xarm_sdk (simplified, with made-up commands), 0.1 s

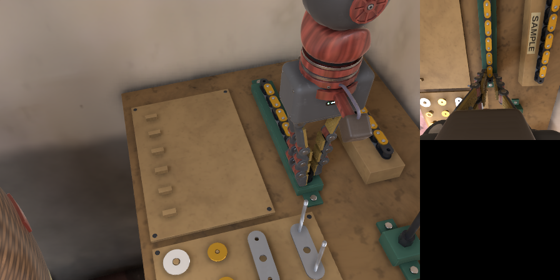R 557 -203 804, 0 0 -100, 90 -43 0, 14. Base. Camera 249 -407 1281, 37 53 -76, 78 -62 -6
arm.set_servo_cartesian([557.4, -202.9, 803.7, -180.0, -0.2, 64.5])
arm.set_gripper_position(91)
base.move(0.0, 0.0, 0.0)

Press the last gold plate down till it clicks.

arm.set_servo_cartesian([557.8, -203.2, 803.9, -180.1, -0.2, 64.5])
arm.set_gripper_position(151)
